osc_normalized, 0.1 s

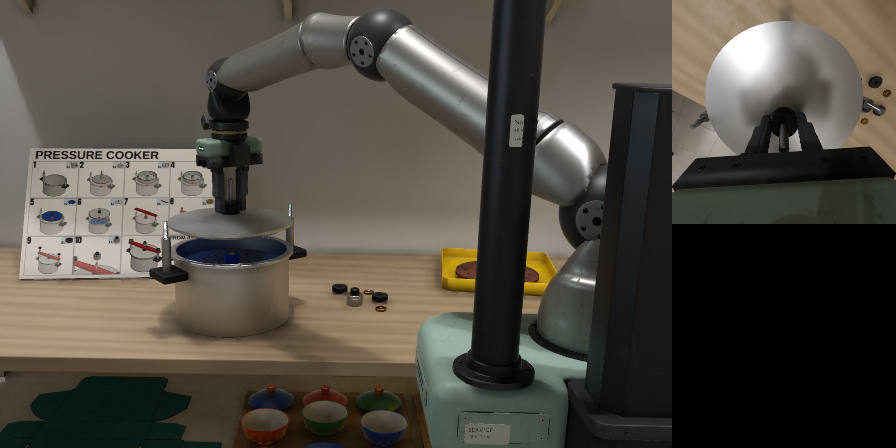R 479 525 217, 0 0 -100, 64 -77 0, 33. Base. Camera -830 323 498, 97 1 -23, 1 -100 2

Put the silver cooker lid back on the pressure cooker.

[0.000, -0.003, -0.071, 0.000, 0.000, 0.000, 0.99, 0.000, 0.000, 0.000]
